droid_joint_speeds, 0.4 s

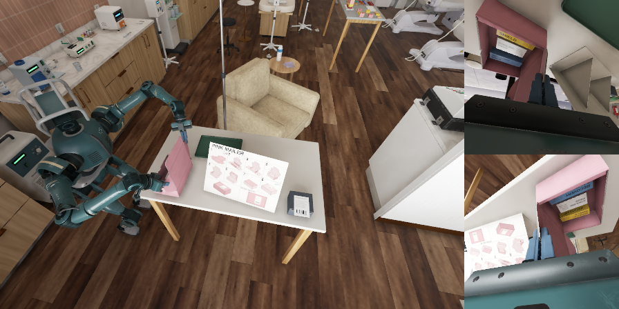R joints 96 40 -75 77 -74 77 -33, 587 -143 1031, 26 53 -81, -94 33 -9, 2. L joints 119 41 -111 79 -50 60 -41, 583 149 1034, 28 -53 -80, 93 35 9, 2. Torso joints 288. Base. Camera 1034 -628 1929, -14 63 -76, 98 21 0

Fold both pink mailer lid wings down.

[0.10, 0.21, -0.17, 0.70, -0.56, -0.34, 1.37, 1.00, 0.51, 0.03, -0.52, 0.68, -0.53, -0.64, 1.45, 1.00, -0.001, 0.000, 0.000, 0.000]
